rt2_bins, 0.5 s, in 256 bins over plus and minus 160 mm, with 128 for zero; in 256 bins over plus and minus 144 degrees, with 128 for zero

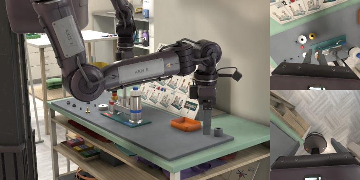R 477 -37 178, 0 0 -100, 0 -100 0, 110. L 210 606 167, 0 0 -100, 27 -96 0, 22. Base. Camera 335 -1282 608, -5 97 -25, 100 4 -2

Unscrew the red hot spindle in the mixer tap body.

0 128 128 128 128 128 128 0 94 100 143 128 128 75 203 128 128 128
